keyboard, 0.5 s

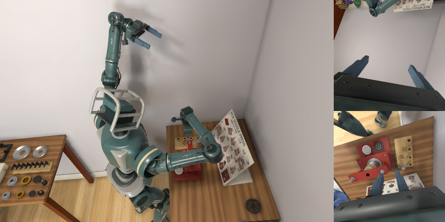R 17 1166 858, 0 100 0, -1 0 100, 32. L -119 543 955, 82 39 -42, 42 10 90, 110. Base. Camera 2212, -8 73 67, 99 10 0

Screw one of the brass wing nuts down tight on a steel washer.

R> a21 f49 w63 e3
